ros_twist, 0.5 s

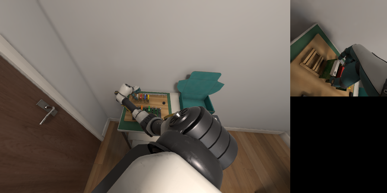R 493 -440 83, -27 -25 -93, 63 -78 2, 38, tips 15 10 124, 15 84 126, 6 43 74, -10 40 66, -22 39 60. Base. Head -47 49. Camera 44 -61 753, 44 -48 -76, -74 -68 0

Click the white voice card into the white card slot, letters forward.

twist: {linear: {x: 0.000, y: -0.001, z: -0.002}, angular: {x: 0.00, y: 0.00, z: 0.00}}
gripper: {position: 0.029}
thumb: {thumb_x: 0.001, thumb_y: 0.013, thumb_z: -0.001}
index: {index_x: 0.000, index_y: -0.013, index_z: 0.000}
middle: {middle_x: 0.000, middle_y: 0.000, middle_z: 0.000}
ring: {ring_x: 0.000, ring_y: 0.000, ring_z: 0.000}
little: {little_x: 0.000, little_y: 0.000, little_z: 0.000}
cmd_vel: {linear: {x: 0.000, y: 0.000}, angular: {z: 0.000}}
head: {pan: 0.00, tilt: 0.00}
